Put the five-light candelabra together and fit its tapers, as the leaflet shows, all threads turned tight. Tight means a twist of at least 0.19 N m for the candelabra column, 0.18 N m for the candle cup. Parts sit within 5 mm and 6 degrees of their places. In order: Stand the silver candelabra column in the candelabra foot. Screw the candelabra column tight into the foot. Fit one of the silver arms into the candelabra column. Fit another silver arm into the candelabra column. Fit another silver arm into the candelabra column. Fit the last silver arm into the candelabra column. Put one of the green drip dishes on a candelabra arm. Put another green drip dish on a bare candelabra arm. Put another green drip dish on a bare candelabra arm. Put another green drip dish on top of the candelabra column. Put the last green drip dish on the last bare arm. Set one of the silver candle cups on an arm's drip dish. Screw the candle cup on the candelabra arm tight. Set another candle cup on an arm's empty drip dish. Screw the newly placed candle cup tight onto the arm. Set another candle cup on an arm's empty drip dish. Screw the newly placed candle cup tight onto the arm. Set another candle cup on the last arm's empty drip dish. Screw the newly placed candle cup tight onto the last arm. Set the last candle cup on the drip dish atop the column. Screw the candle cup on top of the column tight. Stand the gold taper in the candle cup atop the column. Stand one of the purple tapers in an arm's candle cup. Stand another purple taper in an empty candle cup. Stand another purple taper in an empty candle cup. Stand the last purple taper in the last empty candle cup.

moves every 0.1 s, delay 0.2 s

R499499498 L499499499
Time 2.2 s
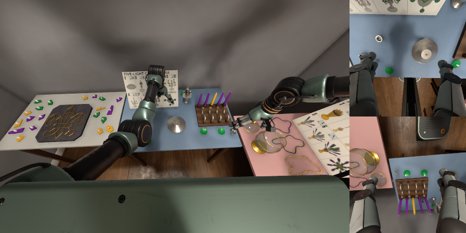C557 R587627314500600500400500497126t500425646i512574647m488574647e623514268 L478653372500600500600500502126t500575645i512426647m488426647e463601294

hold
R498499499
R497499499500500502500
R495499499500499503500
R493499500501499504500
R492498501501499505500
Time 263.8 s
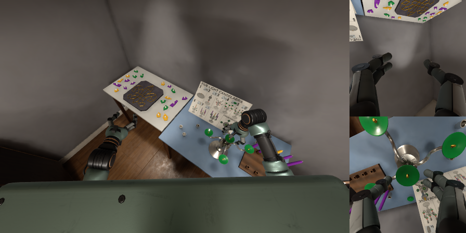C557 R585667318500600502440499580067t500457645i512541646m488541647e599622240 L437629331506525597402483510068t500543646i512459647m488458647e424620195

R500490499
hold
hold
hold
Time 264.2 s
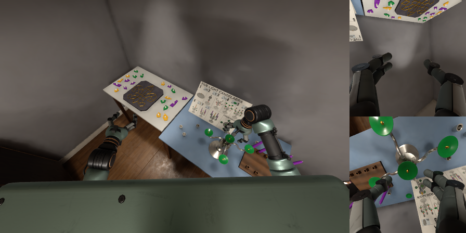C557 R585661318501600502437499577067t500457645i512541646m488541647e602620241 L437629331506525597402483510068t500543646i512459647m488458647e424620195

B502498502
B509492506
B520482512
B531473518
B539467524
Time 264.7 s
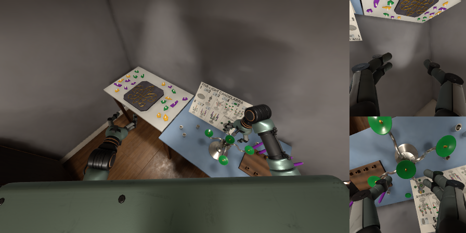C557 R586660319501600502437499577067t500457645i512541646m488541647e602620242 L437629331506525597402483510068t500543646i512459647m488458647e425620197

B545461528
B547459529
B548458530
B546461529
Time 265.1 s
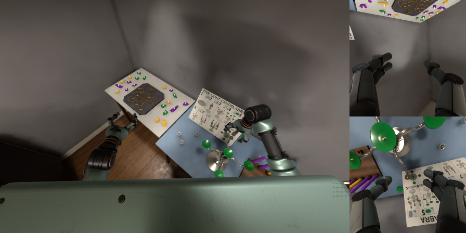C557 R585661318500600502437499577067t500457645i512541646m488541647e599620238 L437629331506525597402483510068t500543646i512459647m488458647e421620194

B542464526
B533472520
B524479515
B513488509
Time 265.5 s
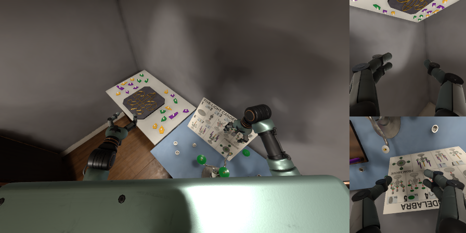C557 R585661318500600501437499577067t500457645i512541646m488541647e599620238 L436629330506526597402483510068t500543646i512459647m488458647e421619193

hold
hold
hold
hold
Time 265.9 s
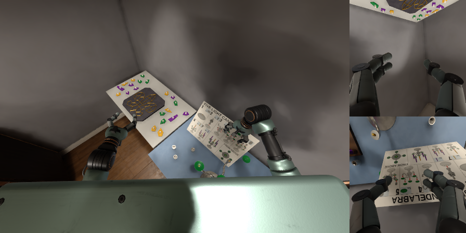C557 R585661317500600502437499577067t500457645i512541646m488541647e601620240 L436629330506525597402483510068t500543646i512459647m488458647e423619194

hold
hold
hold
hold
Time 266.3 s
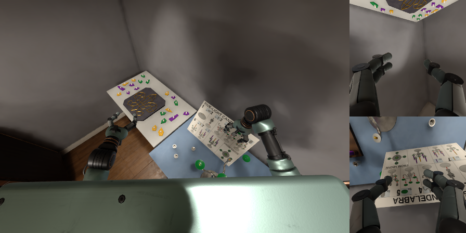C557 R585661318500600502437499577067t500457645i512541646m488541647e602620242 L437629331506525597402483510068t500543646i512459647m488458647e424620196

hold
R504505491500486500500
R511513483500472500500
R522523472500462500500
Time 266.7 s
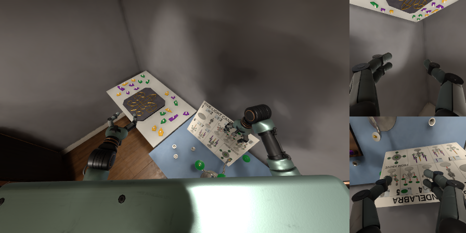C557 R585661318500600502435499576067t500457645i512541646m488541647e602620242 L437629331506525597402483510068t500543646i512459647m488458647e424620195

R531530465501458500500
R537532461500460500500
R539531461500465500500
R541530462500471500500
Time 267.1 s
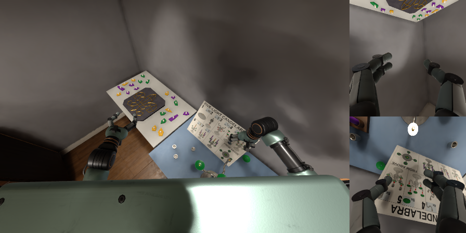C557 R595672306500600502405499531067t500457645i512541646m488541647e614609230 L437629331506525597402483510068t500543646i512459647m488458647e424620195

R543528465501476499500
R547529467501482499500
R549529470500488500500
R552531474501496500500
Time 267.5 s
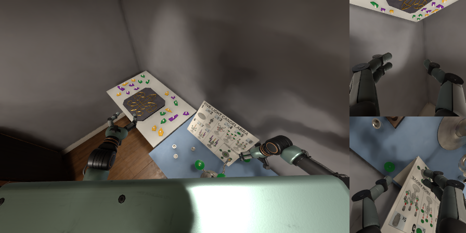C557 R613685291500600502400500491067t500457645i512541646m488541647e629588224 L437629331506525597402483510068t500543646i512459647m488458647e424620196

R549530482502502500500
R538529495502505501500
R524527510503505501500
R508527526504502501500
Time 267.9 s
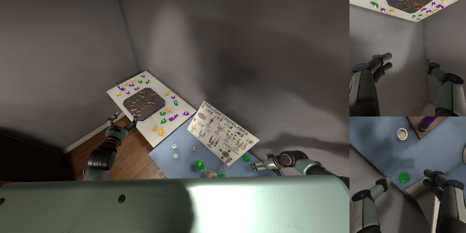C557 R635698282499600503401499487067t500457645i512541646m488541647e630584222 L437629331506525597402483510068t500543646i512459647m488458647e424620196

R496525538505498501500
R490519538505493501500
R489512529504490500500
R492506516502492499500
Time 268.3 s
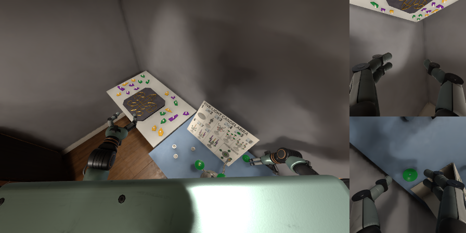C557 R638709293496599509401497488067t500457645i512541646m488541647e620603226 L437629331506525597402483510068t500543646i512459647m488458647e424620196

R495503508501495499500
R498501504
R499500502501499500500
hold
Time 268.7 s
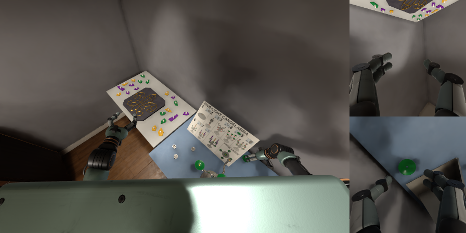C557 R635712300495599511403498477067t500457645i512541646m488541647e614610231 L437629331506525597402483510068t500543646i512459647m488458647e424620195

hold
R499512502500496499500
R499525503500492499500
R498531503500493499500
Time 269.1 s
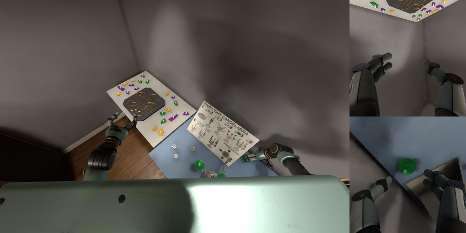C557 R635713300495599512403498476067t500457645i512541646m488541647e614610232 L437629331506525597402483510068t500543646i512459647m488458647e424620196

R499528502
R499521500500499500500
R500514499
R500507499
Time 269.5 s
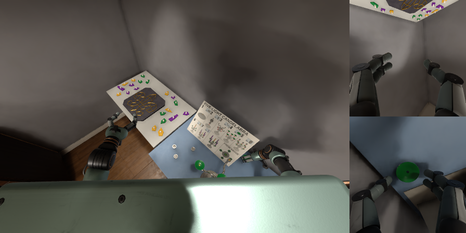C557 R635725302495599511405498469067t500457645i512541646m488541647e607617241 L437629331506525597402483510068t500543646i512459647m488458647e424620195

R499503499500500499500
R499501499
hold
hold
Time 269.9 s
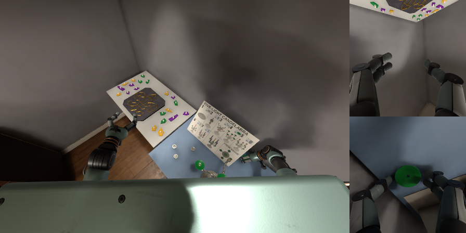C557 R635728302495599511405499468067t500457645i512541646m488541647e604618246 L437629331506525597402483510068t500543646i512459647m488458647e424620196

hold
R500500499t500505500i500495500m500495500
hold
R500500498t500505500m500495500
Rt500505500i500495500m500495500
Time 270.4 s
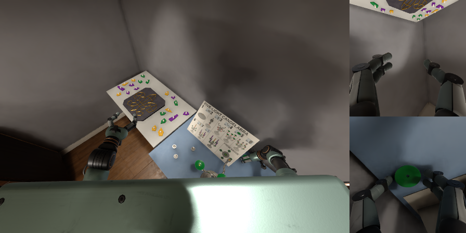C557 R635729302495599511405498468063t500459645i512541646m488539647e604618246 L437629331506525597402483510068t500543646i512459647m488458647e424620196

Rt500505500i500495500m500495500
Rt500505500m500495500
Rt500505500i500495500m500495500
Rt500501500m500499500
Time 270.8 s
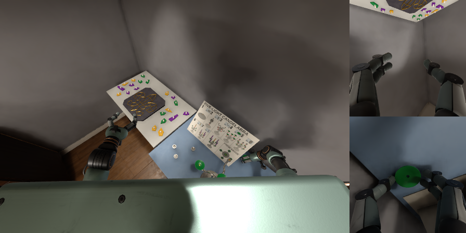C557 R635729301495599511405498468053t500465645i512538646m488533647e604618246 L437629331506525597402483510068t500543646i512459647m488458647e424620196

Rt500499500i500495501
hold
Ri500495500
Ri500495500
Ri500495500
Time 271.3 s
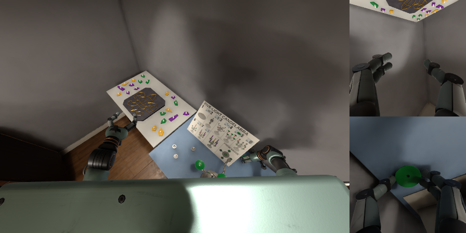C557 R635728301495599511405498468051t500465645i512535647m488533647e604618246 L437629331506525597402483510068t500543646i512459647m488458647e424620196

Ri500495500
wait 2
R500499500500500500500t500503500i500498500m500498500
Rt500504500i500497500m500497500
hold
Rt500504499i500497499m500497499
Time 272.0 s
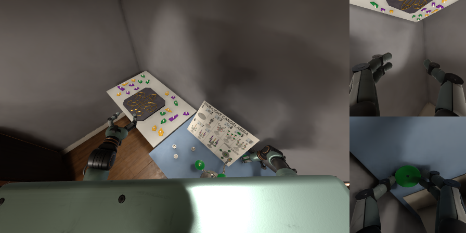C557 R635728301494599510405498468050t500465646i512534647m488532647e604618246 L437629331506525597402483510068t500543646i512459647m488458647e424620196

hold
Rt500502500i500497500m500498500
R500500499t500501500i500499500m500500501
Rt500499500i500501500m500501500
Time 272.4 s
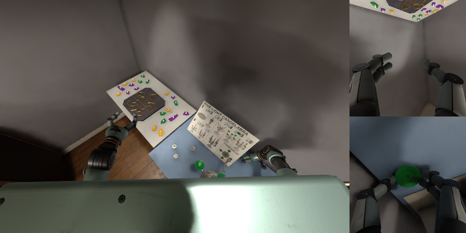C557 R635728301494599511405498468049t500466645i512534646m488531646e604618246 L437629331506525597402483510068t500543646i512459647m488458647e424620196

R500500499500500499500t500498500i500503500m500503500
Rt500496500i500504500m500504500
Rt500495500i500505500m500506500
Rt500493500i500510500m500508500
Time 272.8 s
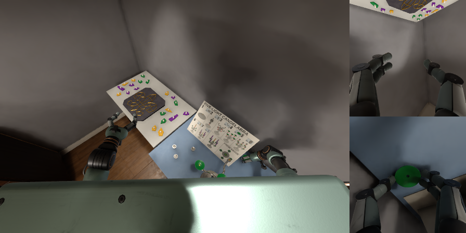C557 R635728301495599511405498468052t500465646i512535646m488533647e604618246 L437629331506525597402483510068t500543646i512459647m488458647e424620196

Ri500511501
Ri500510501
Rt500499500i500507500
hold
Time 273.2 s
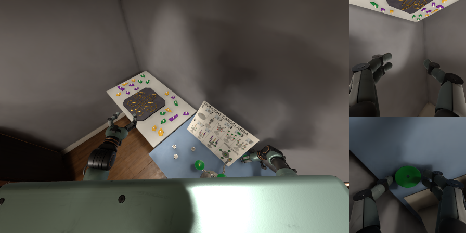C557 R635728301495599510405499468066t500458646i512542646m488541647e604618246 L437629331506525597402483510068t500543646i512459647m488458647e424620196

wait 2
Ri500501500
hold
Ri500499501
R499498500
R499491500i500498501
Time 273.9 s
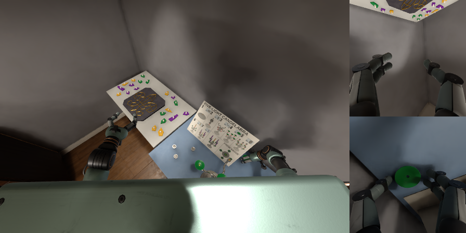C557 R635729301495599510405498468069t500457646i512546646m488542647e604618246 L437629331506525597402483510068t500543646i512459647m488458647e424620196

R500483500i500497500
R501477499i500496500
R500474499
R499474499
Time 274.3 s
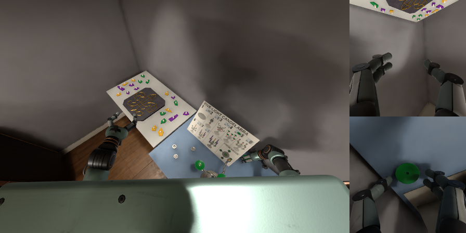C557 R635724301495599511405499468068t500457646i512544647m488542647e606617242 L437629331506525597402483510068t500543646i512459647m488458647e424620195

R499476499
R499483499
R499490500
R499495500
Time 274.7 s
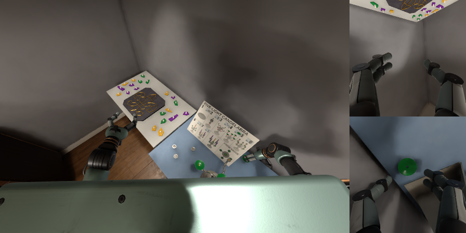C557 R635714301496599511405499468067t500457646i512542647m488542647e612612235 L437629331506525597402483510068t500543646i512459647m488458647e424620196

R500497500
hold
hold
R500501499
R500512499
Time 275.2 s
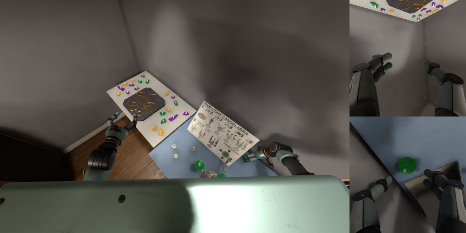C557 R635713301495599511405499468067t500457646i512542647m488542647e613611233 L437629331506525597402483510068t500543646i512459647m488458647e424620195

R501525499501500501500
R500530499
R500528500
R499520500
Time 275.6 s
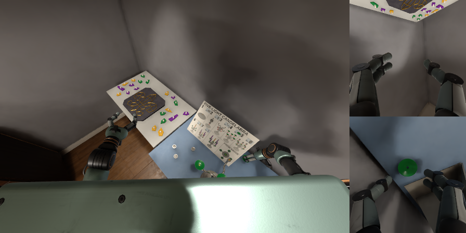C557 R635718301494599511405498468067t500457646i512542647m488542647e610614237 L437629331506525597402483510068t500543646i512459647m488458647e424620196

R499514499
R499507498
R499503499
hold
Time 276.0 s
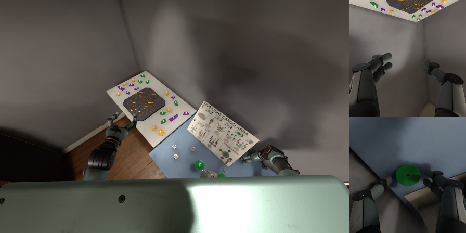C557 R635728301494599511405498468067t500457646i512542647m488542647e604618245 L437629331506525597402483510068t500543646i512459647m488458647e424620195

hold
hold
Rt500504500i500496500m500496500
Rt500505500i500495500m500495500
Rt500505500
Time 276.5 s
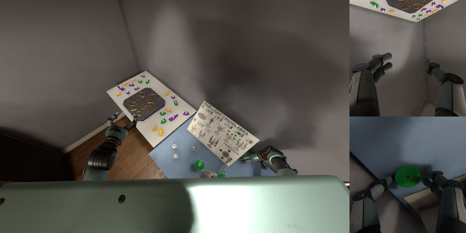C557 R635728301494599511405498468067t500457646i512541647m488542647e604618246 L437629331506525597402483510068t500543646i512459647m488458647e424620196

Rt500505500i500495500m500495500
Rt500505500i500495500m500495500
Rt500505500i500495500m500495500
Rt500505500i500495500m500495500
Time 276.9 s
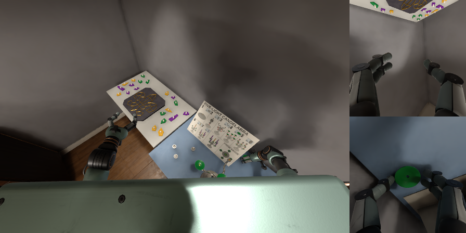C557 R635728301494599511405498468057t500463646i512539647m488536647e604618246 L437629331506525597402483510068t500543646i512459647m488458647e424620196

Rt500505500i500495500m500494500
Rt500500499i500495500m500499500
Ri500495500
Ri500495500
Ri500495500
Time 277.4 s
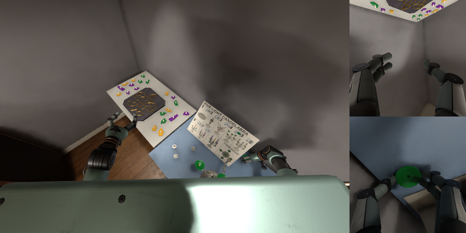C557 R635728301494599511405498468051t500466646i512535647m488533647e605618246 L437629331506525597402483510068t500543646i512459647m488458647e424620196

Rt500500501i500495500
Ri500495500
Ri500495500
Ri500499500
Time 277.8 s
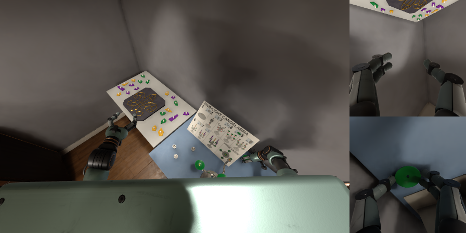C557 R635728301494599511405498468051t500465645i512534647m488533647e605618246 L437629331506525597402483510068t500543646i512459647m488458647e424620196

Rt500506499i500496499m500495499
Rt500511497i500492498m500491498
Rt500514497i500489498m500489498
Rt500513497i500489498
Rt500513497i500488498m500489498
hold
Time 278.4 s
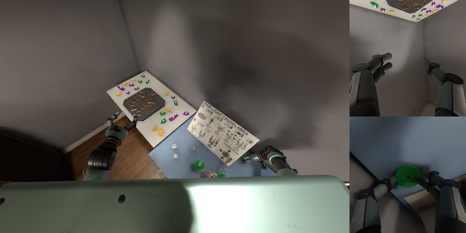C557 R635728301494599511405498468048t500467645i512533646m488531647e604618246 L437629331506525597402483510068t500543646i512459647m488458647e424620196

hold
R500492499
R499484498500498500500
R495479492499493500500t500514497i500487498
R488477485499488500500
R481473478498483501500
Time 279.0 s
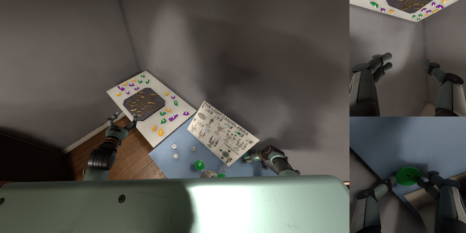C557 R635725301494599511406498467045t500468645i512533646m488527646e606617242 L437629331506525597402483510068t500543646i512459647m488458647e424620195

R475467474498479501500
R470461473498476502500
R466456475498474502500
R463451484499472502500
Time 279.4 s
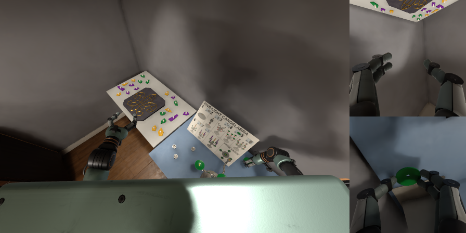C557 R628715293492599507415497447045t500468645i512533647m488528646e613610227 L437629331506525597402483510068t500543646i512459647m488458647e424620196

R460447493499470502500
R457445505500470501500
R455445516501473500500
R453450522501480500500
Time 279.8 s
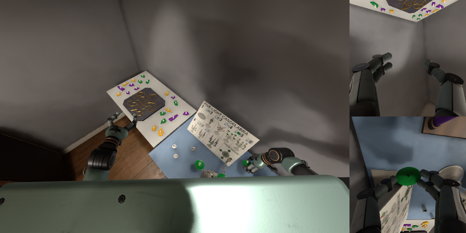C557 R613695286489599501443495418045t500469645i512533647m488528646e626592220 L437629331506525597402483510068t500543646i512459647m488458647e424620196

R450457521501486501500
R445469512501492501500
R445482501501498501500t500513497i500485497m500493498
R455491495501502502500
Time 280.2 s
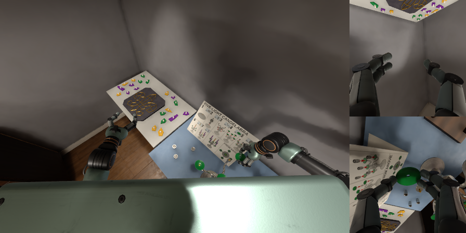C557 R594674292489599499471496404045t500469645i512533647m488528646e629588224 L437629331506525597402483510068t500543646i512459647m488458647e424620195

R471497494500504502500
R485500495
R492501497
R496501499500501500500
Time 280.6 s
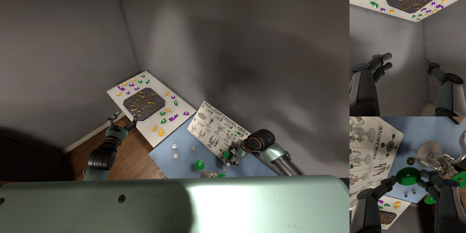C557 R576669292487599500470496405045t500469645i512533647m488528646e614607219 L437629331506525597402483510068t500543646i512459647m488458647e425620196

R497500499
hold
hold
hold
